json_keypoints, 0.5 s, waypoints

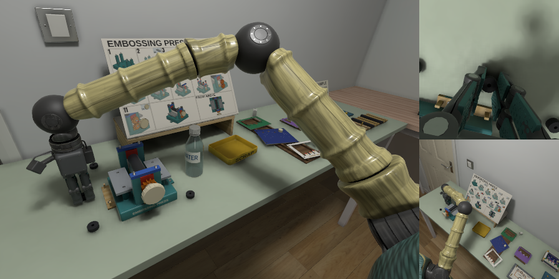R 848 -114 25, 0 0 -100, 78 -62 0, 21. Base. Camera 395 201 458, 25 -83 -49, -95 -31 5
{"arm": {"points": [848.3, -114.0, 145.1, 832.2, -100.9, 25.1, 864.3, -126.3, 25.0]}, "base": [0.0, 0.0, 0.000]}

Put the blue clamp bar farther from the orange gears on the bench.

{"arm": {"points": [848.5, -113.9, 147.4, 827.6, -97.1, 27.4, 869.3, -130.0, 27.3]}, "base": [0.6, 0.0, 0.001]}
